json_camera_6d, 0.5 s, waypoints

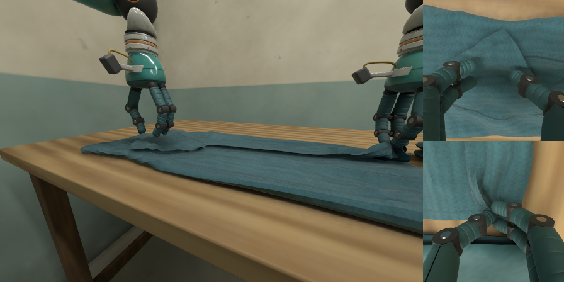R 349 -4 272, 1 97 25, 41 -23 88, 0, tips 0 -6 146, 12 5 147, -12 6 147. L -139 -30 328, 0 97 26, -91 -11 39, 39, tips 0 29 146, 12 -28 146, -12 -28 146. Base. Head 34 15. Camera 115, 0 -97 -26
{"right": {"position": [0.349, -0.004, 0.272], "rotation": [-0.912, -0.098, 0.399, 0.411, -0.230, 0.882], "gripper": 0.000, "thumb": [0.000, -0.006, 0.146], "index": [0.012, 0.005, 0.147], "middle": [-0.012, 0.006, 0.147]}, "left": {"position": [-0.139, -0.030, 0.328], "rotation": [-0.407, 0.235, -0.883, -0.914, -0.106, 0.393], "gripper": 0.039, "thumb": [0.000, 0.029, 0.146], "index": [0.012, -0.028, 0.146], "middle": [-0.012, -0.028, 0.146]}, "base": [0.000, 0.000, 0.000], "head": [0.602, 0.260]}

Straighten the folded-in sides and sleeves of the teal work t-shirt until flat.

{"right": {"position": [0.349, -0.003, 0.272], "rotation": [-0.911, -0.098, 0.400, 0.411, -0.230, 0.882], "gripper": 0.000, "thumb": [0.000, 0.009, 0.139], "index": [0.012, -0.006, 0.141], "middle": [-0.012, -0.005, 0.142]}, "left": {"position": [-0.138, 0.001, 0.337], "rotation": [-0.407, 0.235, -0.883, -0.913, -0.106, 0.393], "gripper": 0.040, "thumb": [0.000, 0.029, 0.146], "index": [0.012, -0.028, 0.146], "middle": [-0.012, -0.028, 0.146]}, "base": [0.000, 0.000, 0.000], "head": [0.601, 0.260]}
